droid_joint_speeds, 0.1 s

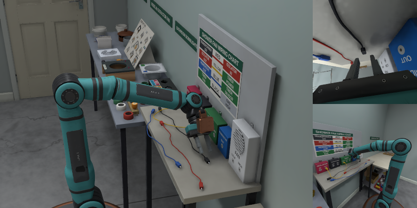R joints -8 -8 117 -50 75 103, 583 -93 47, 14 -73 -67, 98 19 0, 32. Camera 137 -1502 1019, 14 88 -46, 99 -16 0

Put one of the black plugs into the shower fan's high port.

[0.03, 0.02, 0.07, -0.03, -0.08, 0.06, 0.71]
